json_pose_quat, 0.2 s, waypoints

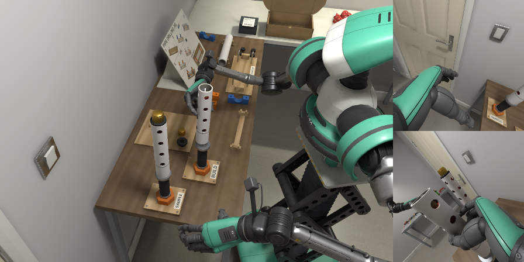R 429 -155 341, -25 93 -28, 96 26 1, 28, tips 15 16 124, 15 74 125, 7 45 62, -10 43 56, -22 42 51. L 498 276 343, 23 -68 -70, -94 -34 2, 96, tips 15 12 123, 21 -106 124, 4 -106 125, -13 -107 122, -28 -104 102. Base. Camera 588 718 1114, -11 -70 -70, -99 14 1
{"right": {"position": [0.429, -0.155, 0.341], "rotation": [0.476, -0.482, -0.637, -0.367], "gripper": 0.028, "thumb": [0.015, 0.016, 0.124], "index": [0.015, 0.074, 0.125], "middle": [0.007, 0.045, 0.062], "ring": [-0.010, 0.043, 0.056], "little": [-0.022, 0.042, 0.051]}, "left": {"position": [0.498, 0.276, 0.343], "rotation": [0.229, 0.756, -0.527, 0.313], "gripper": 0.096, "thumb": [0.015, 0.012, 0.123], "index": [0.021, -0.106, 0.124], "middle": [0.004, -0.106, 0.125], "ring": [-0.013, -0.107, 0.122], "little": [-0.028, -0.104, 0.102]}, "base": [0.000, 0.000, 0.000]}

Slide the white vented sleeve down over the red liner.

{"right": {"position": [0.427, -0.155, 0.332], "rotation": [0.481, -0.482, -0.635, -0.364], "gripper": 0.013, "thumb": [0.017, 0.039, 0.120], "index": [0.018, 0.053, 0.120], "middle": [0.007, 0.044, 0.063]}}
